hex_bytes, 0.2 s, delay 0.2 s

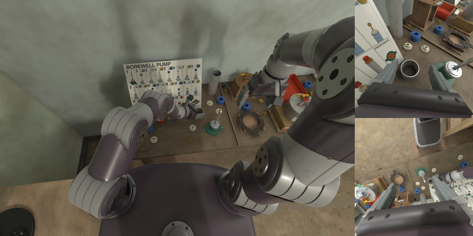R 273 480 336, 0 100 0, -100 0 -2, 94. L 124 833 533, 66 59 46, 57 -1 -82, 80. Base. Head -1 60. Camera 917, 0 87 50, 100 0 0

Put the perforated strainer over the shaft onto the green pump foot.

8008008008008008000007F47FD81C82C8177C3262800800800800800
